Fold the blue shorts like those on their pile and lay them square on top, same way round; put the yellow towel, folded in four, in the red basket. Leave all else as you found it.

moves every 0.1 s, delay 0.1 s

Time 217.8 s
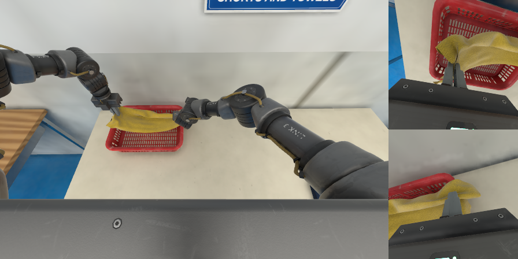C558 R482671387487571569599513506000e541582325 L401649368500600501600500502004e383547318 E500558

hold
hold
R502491495
R505481490
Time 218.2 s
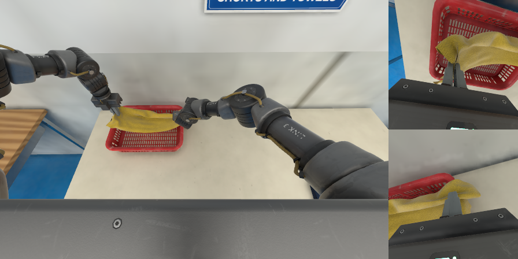C558 R482670386487571569599513506000e542582325 L401649368500600501600500502004e383547318 E500558

R509474486499500500500
R513473482498501500500
R518473478495503501500
R522476476493505502500
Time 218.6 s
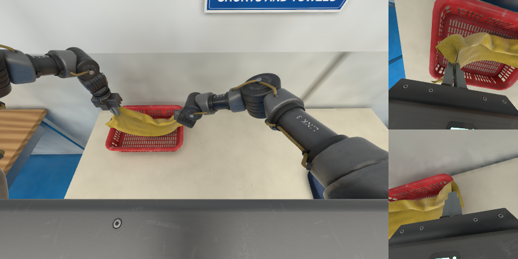C558 R487659379487573567599514504000e552575330 L401649368500600501600500502004e383547318 E500558

R526478475491505502500
R529479473491505502500e528488505
R532481472491505502500
R534482471491506501500
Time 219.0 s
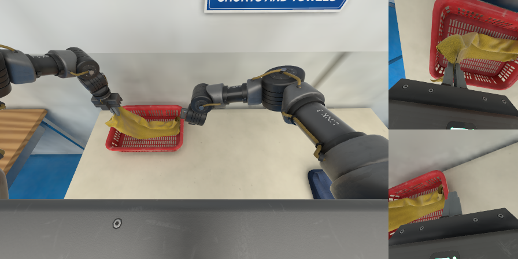C558 R498650368489580559598517496000e564570332 L401649368500600500600500502004e383547318 E500558

R536484470491506501500
R537485470491506502500e525475503
R538486471490505502500e524460504
R539487472490505501500e524458503
